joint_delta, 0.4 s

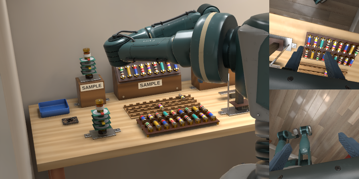R joints -6 118 28 128 124 -87 46, 306 -294 288, 0 0 -100, 0 -100 0, 110. L joints 32 80 -20 134 92 -105 93, 305 329 172, 0 0 -100, -70 71 0, 49. Torso joints 371. Base. Camera -1017 -179 648, 81 48 -34, 49 -87 -7

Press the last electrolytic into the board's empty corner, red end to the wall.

L525532516528556496524558
